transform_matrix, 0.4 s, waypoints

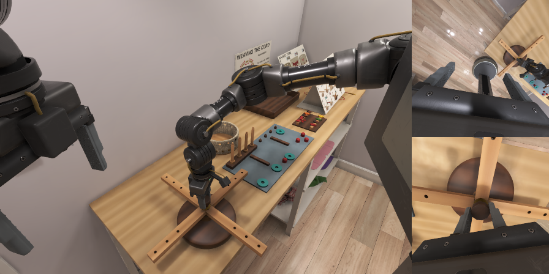R 542 -122 923, -2 0 -100, 8 100 0, 38. L 587 236 1352, 0 0 -100, 0 -100 0, 110. Camera 367 357 1552, 25 -78 -58, -96 -28 -5
right matrix: -0.997 0.079 -0.024 0.542 0.079 0.997 0.004 -0.122 0.024 0.002 -1.000 0.923; gripper: 0.038
left matrix: 1.000 0.000 0.000 0.587 0.000 -1.000 0.000 0.236 0.000 0.000 -1.000 1.352; gripper: 0.110

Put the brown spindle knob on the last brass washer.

right matrix: -0.997 0.077 -0.023 0.542 0.077 0.997 0.004 -0.122 0.024 0.002 -1.000 0.923; gripper: 0.053
left matrix: 1.000 0.000 -0.001 0.588 0.000 -1.000 0.000 0.236 -0.001 0.000 -1.000 1.352
